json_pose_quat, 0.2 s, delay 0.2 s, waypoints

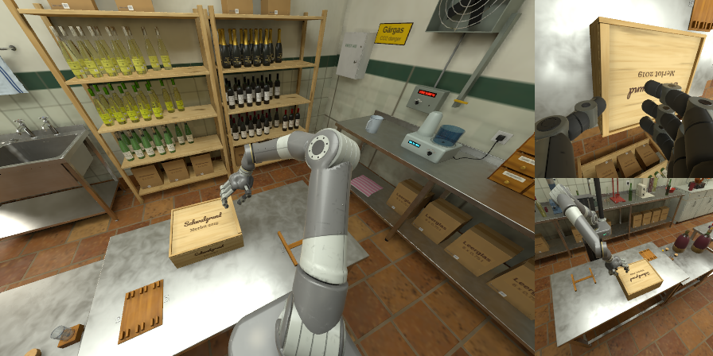R 647 27 229, 3 42 -91, 6 90 43, 52, tips 0 -38 176, 30 37 178, 0 37 179, -30 37 179. Base. Camera 18 122 891, 70 -31 -64, -41 -91 0
{"arm": {"position": [0.647, 0.027, 0.229], "rotation": [0.010, 0.032, 0.975, 0.218], "gripper": 0.052, "thumb": [0.000, -0.038, 0.176], "index": [0.030, 0.037, 0.178], "middle": [0.000, 0.037, 0.179], "ring": [-0.030, 0.037, 0.179]}, "base": [0.000, 0.000, 0.000]}

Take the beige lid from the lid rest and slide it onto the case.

{"arm": {"position": [0.615, 0.026, 0.291], "rotation": [0.008, 0.028, 0.975, 0.222], "gripper": 0.080, "thumb": [0.000, -0.053, 0.176], "index": [0.030, 0.050, 0.178], "middle": [0.000, 0.050, 0.179], "ring": [-0.030, 0.050, 0.179]}}
